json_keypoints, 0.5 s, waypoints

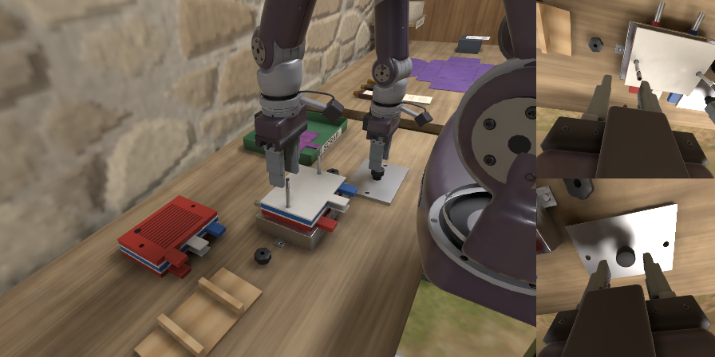R 295 -257 886, -1 0 -100, 1 -100 0, 50. L 386 43 990, -1 -1 -100, 1 -100 1, 41. Base. Camera 109 478 1324, 49 -67 -56, -83 -55 -6
{"right": {"points": [295.7, -257.3, 1006.2, 294.5, -222.1, 886.2, 295.1, -292.3, 886.1]}, "left": {"points": [386.7, 44.1, 1110.1, 385.9, 12.9, 990.3, 385.3, 74.0, 990.0]}, "base": [0.0, 0.0, 0.000]}

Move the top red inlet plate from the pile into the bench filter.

{"right": {"points": [295.2, -256.8, 1006.5, 293.9, -221.7, 886.5, 294.6, -291.8, 886.4]}, "left": {"points": [505.1, 201.9, 1102.7, 503.9, 170.8, 982.8, 504.0, 231.9, 982.5]}}
